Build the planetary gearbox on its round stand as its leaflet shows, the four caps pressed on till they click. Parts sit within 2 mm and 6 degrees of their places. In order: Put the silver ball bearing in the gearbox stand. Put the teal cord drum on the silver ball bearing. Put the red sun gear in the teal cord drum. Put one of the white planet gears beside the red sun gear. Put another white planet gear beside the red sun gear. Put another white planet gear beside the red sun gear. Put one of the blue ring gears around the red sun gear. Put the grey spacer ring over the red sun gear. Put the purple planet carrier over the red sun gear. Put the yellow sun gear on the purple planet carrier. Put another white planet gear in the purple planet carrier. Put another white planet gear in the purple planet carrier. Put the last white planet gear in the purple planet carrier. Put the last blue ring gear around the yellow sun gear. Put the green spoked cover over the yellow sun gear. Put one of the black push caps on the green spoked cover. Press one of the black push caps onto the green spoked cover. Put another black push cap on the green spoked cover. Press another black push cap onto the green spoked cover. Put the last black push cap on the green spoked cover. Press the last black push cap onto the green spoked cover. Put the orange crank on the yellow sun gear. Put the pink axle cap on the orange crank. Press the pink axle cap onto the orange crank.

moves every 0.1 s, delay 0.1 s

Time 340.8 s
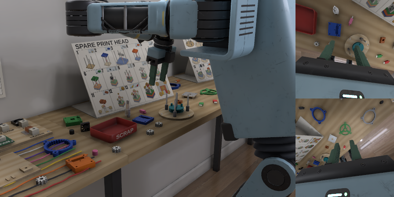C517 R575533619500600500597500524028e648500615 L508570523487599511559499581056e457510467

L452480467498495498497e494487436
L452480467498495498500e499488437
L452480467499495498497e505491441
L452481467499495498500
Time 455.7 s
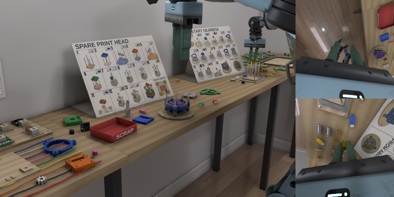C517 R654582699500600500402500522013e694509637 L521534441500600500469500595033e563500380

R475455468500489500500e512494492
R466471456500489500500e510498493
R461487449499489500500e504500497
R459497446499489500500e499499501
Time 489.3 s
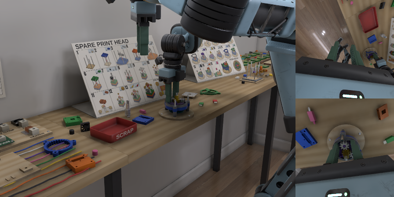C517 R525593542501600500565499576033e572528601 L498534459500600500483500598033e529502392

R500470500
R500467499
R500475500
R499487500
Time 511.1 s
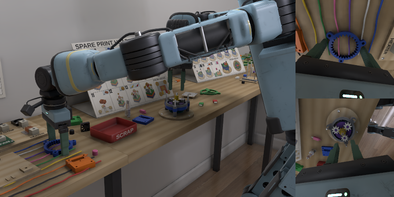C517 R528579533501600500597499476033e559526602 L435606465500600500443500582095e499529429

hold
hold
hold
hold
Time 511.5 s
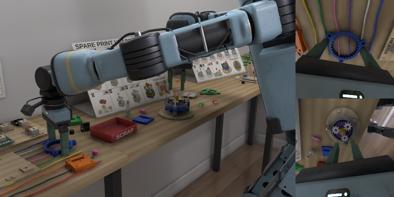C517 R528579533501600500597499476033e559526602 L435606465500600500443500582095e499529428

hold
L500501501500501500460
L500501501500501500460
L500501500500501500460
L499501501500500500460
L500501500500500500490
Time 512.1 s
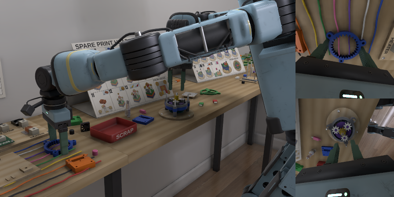C517 R528579533501600500597499476033e559526602 L435606465500600500444500583083e499529429

L500501500500500500490
L500501500500500500490
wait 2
R505493514500497500500 L499500502
R510486530500493500500 L498496503
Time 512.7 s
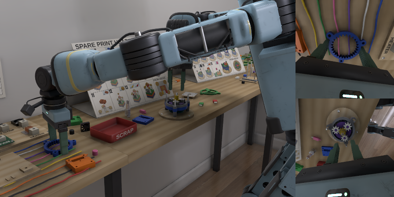C517 R528579533501600500597499477033e559526602 L435606465500600500444501583083e499529429

R514480543500490500500 L499484503
R517476549500488500500 L500470502
R519474552500488500500 L503458502500501500500
R520475552500488500500 L508452505500502500500
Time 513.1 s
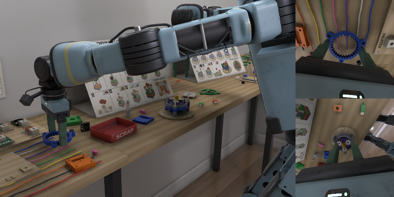C517 R535570552501600500600499492033e569521617 L434597467500600500444500583083e498526428

R519475552500488500500 L520452514500503500500
R518475553501487500500 L532457523500504499500
R518475553501487500500 L543472532500504499500
R519475552500488499500 L551487537500505499500
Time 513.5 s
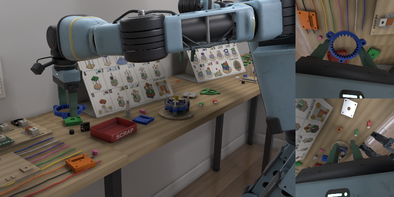C517 R543559575500600500599500511033e587514633 L444578474499600500448500585083e499518420

R519475552500488499500 L554496540500505499500
R518475553501488500500e549486517 L554499541500504499500
R518475553501487500500 L555501541500504499500
R518475552501487500500 L555501541500504499500e494501518
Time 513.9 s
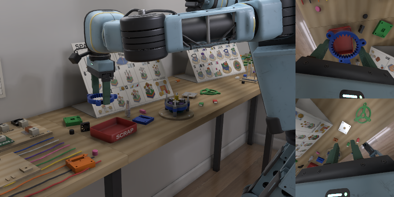C517 R551548598500600500596500529033e608509642 L468576491500600499454501589083e499517420

R518475552500488500500 L554501541500504499500e493501524
R518476551500488500500 L553501541500505500500
R515479544501489500500 L554501541500505500500
R512484534501491499500 L554501540500504499500
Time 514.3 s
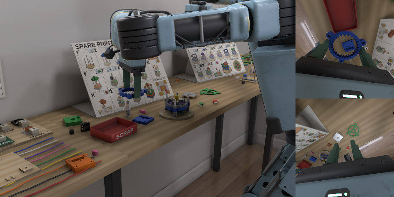C517 R559537620500600499589501546033e626506645 L491576508500600499460501592083e496518430

R506491519 L553501540500504499500
R502497506 L553502540501504499500
L553505540501504500500
L549507537500504500500
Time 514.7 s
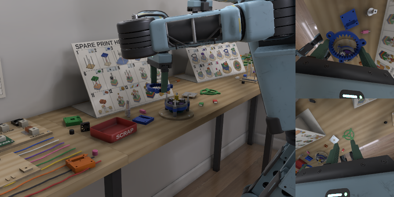C517 R562534626501600500586500551033e631505645 L515577526501600500465501594083e495521449

L538512528500504500500
L525515519e506506525
L512510509500501499500
hold
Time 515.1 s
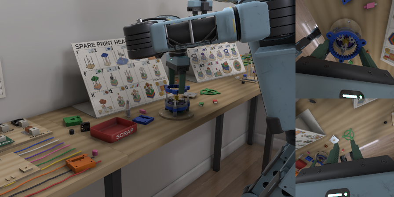C517 R562534626501600500586500551033e631505645 L530582537501600499470501595083e498525466

hold
hold
L500508501
L500515502
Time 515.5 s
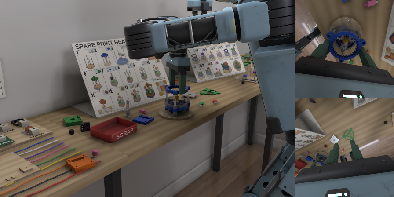C517 R562534626501600500586499551033e631505645 L530582537501600499470501595083e498525467

L500512501
L500503500501500501500
R500500500
hold
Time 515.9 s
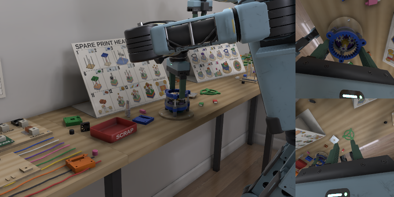C517 R562534626501600500586499551033e631505645 L530586537501600500470500595083e499527467

L499501500
L499503500
L500505500
L500505500
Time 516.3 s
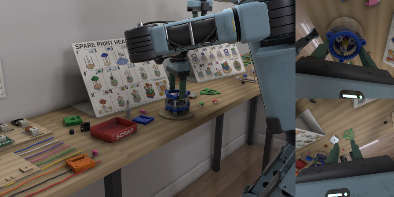C517 R562534626501600500586500551033e631505645 L530587537501600500470500595083e499527467

L500505500
L500504500
hold
hold
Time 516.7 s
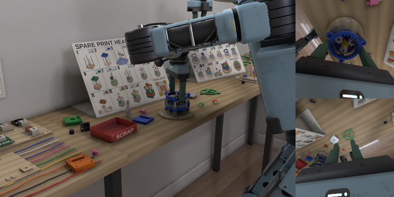C517 R562534626501600500586499551033e631505645 L530589537501600500470500595083e499528467

hold
L500502500
L500504500
L500505500
L500506500
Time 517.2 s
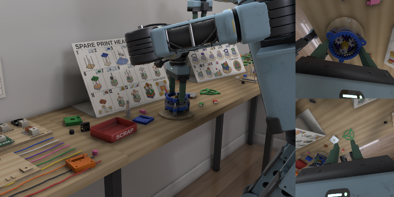C517 R562534626501600500586500551033e631505645 L530590537501600500470500595083e499529467

L500506500
L500506500
L500506500
L500505500
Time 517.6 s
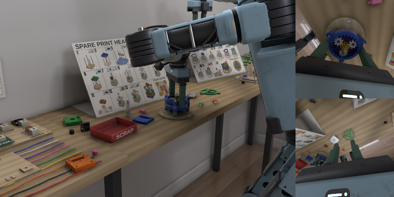C517 R562534626501600500586500551033e631505645 L530592537500600500470500595083e499530467

L500503500
hold
L500501500
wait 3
L500500500499500500510
L500500500499500500508
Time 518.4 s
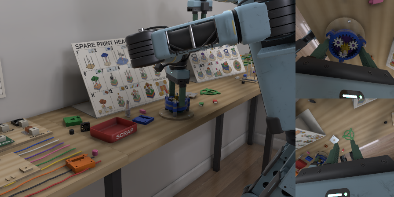C517 R562534626501600500586500551033e631505645 L530593537500600500470500595083e499531467

hold
hold
L500499500
L500488500
L500474500
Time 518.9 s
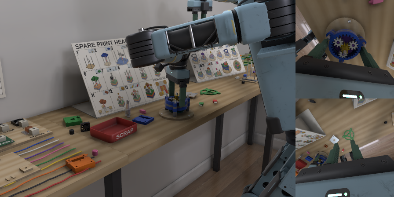C517 R562534626501600500586499551033e631505645 L530593537500600499470501595091e500531467

L500468500
L500469500
L500479500
hold
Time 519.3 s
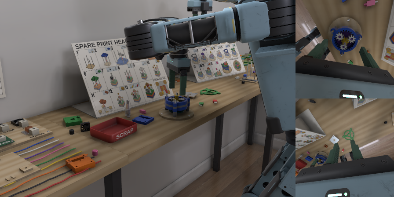C517 R562534626501600500586500551033e631505645 L530581537500600499470501595091e498525467

L500499500
hold
R500501500500500500507
R502510497500502500500
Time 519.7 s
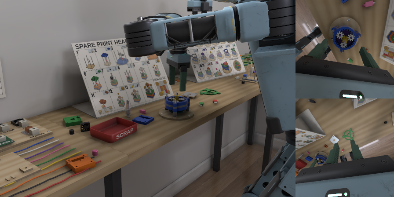C517 R562534626501600500586499551033e631505645 L530579537500600499470501595091e498523467

R505523494500505500514
R509538490500509500500
R511547487500512500512
R512552486499513501500
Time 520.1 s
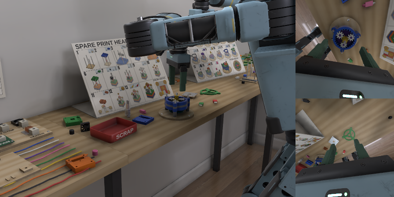C517 R565546623501600500591499542058e634508645 L530579537500600499470501595091e498523467

R512554486499513501512
R513554485500513500500
R513554485500513500512e507508498
R512553485499513500500
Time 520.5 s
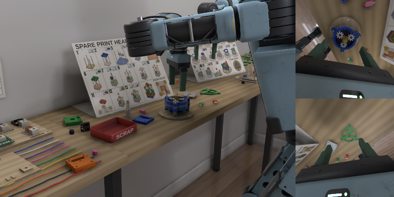C517 R570569617501600500597499524082e641513645 L530579537500600499470501595091e498523467

R512551486499512500507
R511545488500510500500
R508534490500508500500
R504520494500505501500
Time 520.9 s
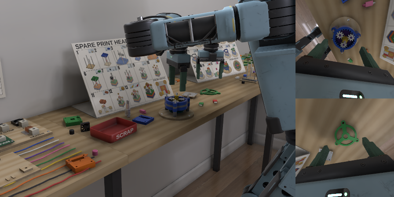C517 R575590611501600500600499507095e642518644 L530579537500600499470501595091e498523467

hold
hold
hold
hold
hold
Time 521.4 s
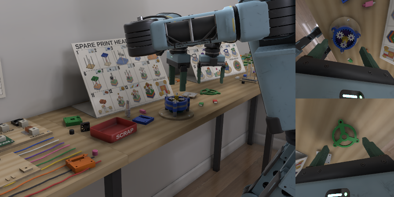C517 R576593610500600500600500504095e642519644 L530579537500600499470501595091e498523467

R500510502
R500521504
R500525503
R500522502
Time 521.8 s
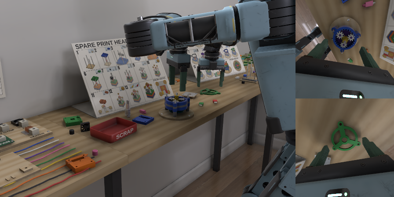C517 R576599611500600500600500504095e641521644 L530579537500600499470501595091e498523467

R500517500
R500511500
R500506500
hold
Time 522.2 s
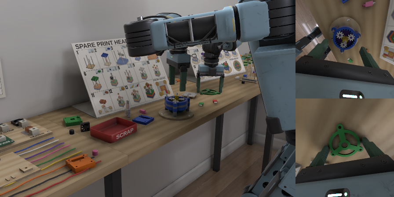C517 R576605611500600500600500504095e640523643 L530579537500600499470501595091e498523467

hold
R500502500500500500460
R500502500500500500460
R500502500499501501460
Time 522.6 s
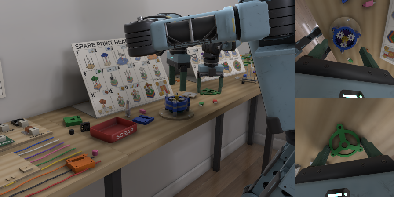C517 R575605611501600501600499504083e639524643 L530579537500600499470501595091e498523467

R501502500499501501490
R501502500500500501490
R501502500500500500490
hold
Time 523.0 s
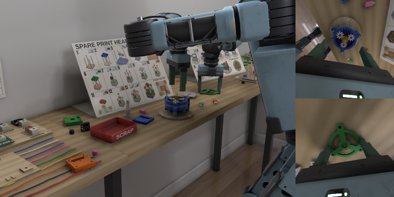C517 R576605611501600500600499504082e640524643 L530579537500600499470501595091e498523467

hold
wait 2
R500489500 L492492486501501500500
R499476498 L483484471
R493466489500497501500e495489502 L477476459500502500500
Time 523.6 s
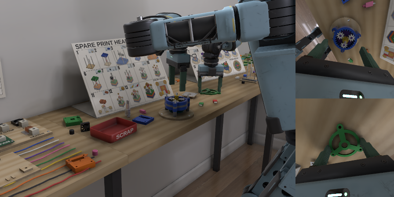C517 R576604612501600500600499503082e640523643 L528578535501600499471501596091e497523465

R486465476500493500500 L474474453
R477469464500489499500 L471472451500503500500
R471474455500487499500 L471471450500503500500
R469476450500486500500 L471471450500503500500
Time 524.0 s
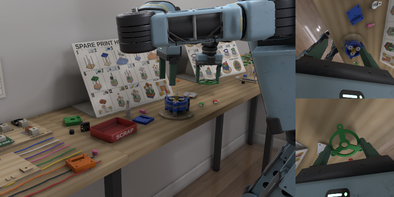C517 R570590602500600500599500513082e632521644 L517567516500600500474500596091e495516442

R469476449500485500500 L472471449
R470477450500485500500e434500483 L472472449499502500500e516484447
R469477450500486500500 L472472450499503500500e519485451
R469477450500486500500 L471471450500503500500e521489456
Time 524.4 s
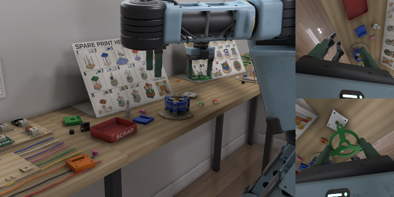C517 R556579581501600500594499534082e604524640 L505554494500600500477500597091e499510418

R469479449500486500500 L471472450500502500500e522492460
R468485448500484500500 L472472450500502500500e523492464
R467492448500483500500 L473471452500503500500e522490470
R470509452500483500500 L476476458e517493479
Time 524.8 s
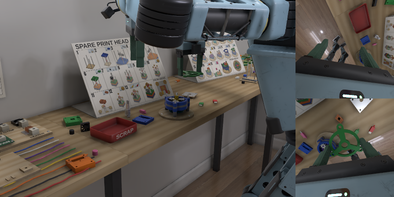C517 R542571559501600501584499554082e578521626 L492542473500600501481499598091e509505399

R474523458499484500500 L481482467499501500500
R481528469499487500500 L490490482
R488525481500491501500 L497497494
R495516492
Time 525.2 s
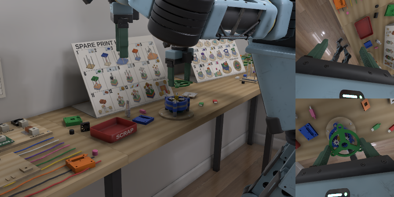C517 R531577541502600501570498572082e563525609 L484534458500600500483500599091e515504392

hold
hold
hold
R499508500
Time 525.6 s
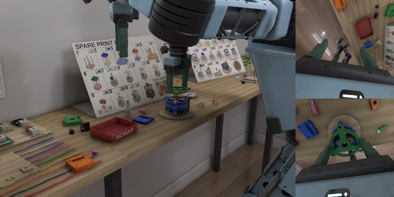C517 R529581539501600501567499574082e562527607 L484534458500600500483500599091e515504392

R498514500500499500500
R499511501
hold
hold
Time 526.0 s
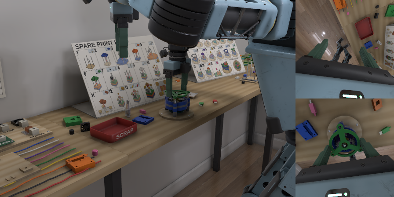C517 R529585539501600501566499575082e563529607 L484534458500600500483500599091e515504392

hold
R500501499
R500503499
R500505499
R500506500
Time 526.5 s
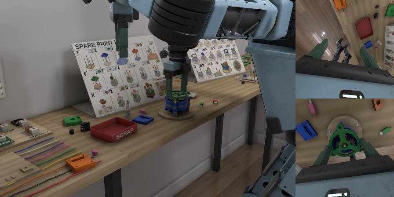C517 R529586539501600501566499575082e563529607 L484534458500600500483500599091e515504392

R501505500
hold
hold
hold
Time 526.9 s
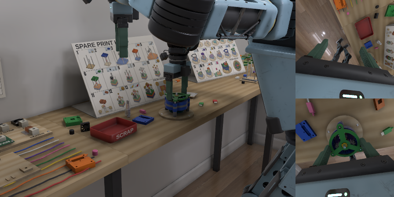C517 R529588539501600501566499575082e563530606 L484534458500600500483500599091e515504392

R500505500
R499509500
R500507500
hold
hold
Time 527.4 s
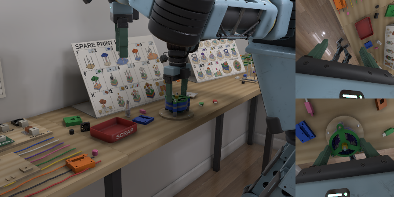C517 R529590539501600501566499575082e563531606 L484534458500600500483500599091e515504392

hold
R500500500
R500500500500500499510
R500500500500500499508
R500500500500500500500
hold
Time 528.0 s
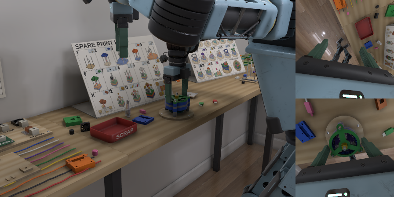C517 R529590539501600501566498575092e563531606 L484534458500600500483500599091e515504392

R500498500
R500489500
R500479500
R500475500
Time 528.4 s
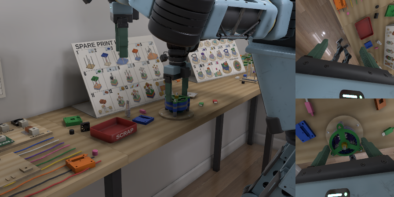C517 R529588539501600501566499575090e563530606 L484534458500600500483500599091e515504392

R500477500
R500486500
hold
hold
